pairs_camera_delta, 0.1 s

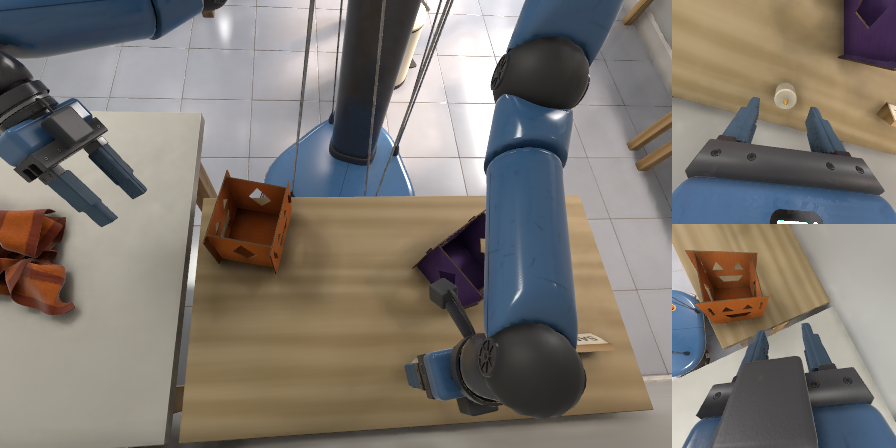R -283 -30 465, 50 72 48, -23 64 -73, 50. L 144 205 504, -8 38 92, 98 -14 14, 66. Base. Camera 620, 8 -38 -92

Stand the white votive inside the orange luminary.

R: position x=+0 y=+0 z=+0 | L: position x=+0 y=+4 z=+13 | base forward=+0 left=+0 turn_left=+0.0
